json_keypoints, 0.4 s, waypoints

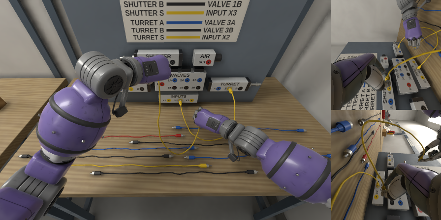R 584 -142 86, 88 -1 -47, 15 96 26, 0, tips 15 36 124, 18 58 126, 7 45 63, -10 43 56. L 583 26 271, 82 6 -56, -18 97 -17, 1, tips 15 -36 123, 16 -58 125, 7 -45 63, -10 -44 56. Base. Head 0 45. Camera 164 0 527, 71 0 -70, 0 -100 0
{"right": {"points": [477.7, -140.6, 142.7, 582.0, -151.6, 83.4, 585.0, -132.1, 88.7], "thumb": [14.5, 35.8, 124.3], "index": [17.7, 57.9, 125.9], "middle": [6.7, 44.6, 63.3], "ring": [-9.8, 43.2, 56.0]}, "left": {"points": [484.2, 19.4, 338.7, 581.0, 36.4, 269.2, 584.8, 16.3, 272.7], "thumb": [14.7, -35.8, 123.4], "index": [15.9, -58.3, 124.6], "middle": [6.9, -44.6, 62.8], "ring": [-10.2, -43.5, 55.9]}, "base": [0.0, 0.0, 0.000], "head": [0.000, 0.780]}

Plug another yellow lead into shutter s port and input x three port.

{"right": {"points": [539.7, -143.1, 120.2, 639.9, -140.7, 53.5, 640.2, -120.4, 57.9], "thumb": [18.6, 50.8, 119.3], "index": [19.0, 42.2, 120.0], "ring": [-9.8, 43.3, 56.0]}, "left": {"points": [538.8, 31.5, 320.1, 638.1, 30.9, 251.9, 638.7, 10.9, 256.0], "thumb": [16.0, -47.6, 119.5], "index": [17.9, -45.8, 119.8], "middle": [6.8, -44.1, 63.2], "ring": [-10.2, -43.6, 55.9]}, "base": [0.0, -1.1, 0.000]}
